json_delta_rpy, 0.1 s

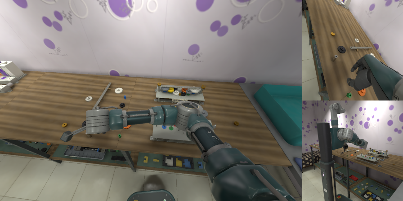R 417 212 86, -1 0 -100, 87 49 -1, 11, tips 15 28 124, 15 66 126, 7 43 74, -10 40 66, -21 39 60. Base. Camera 132 -7 592, 67 -5 -74, -7 -100 0

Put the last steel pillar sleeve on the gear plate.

{"arm": {"position": {"x": 1.1, "y": 21.2, "z": -3.1}, "rotation": {"roll": -0.1, "pitch": 0.2, "yaw": 0.2}}}
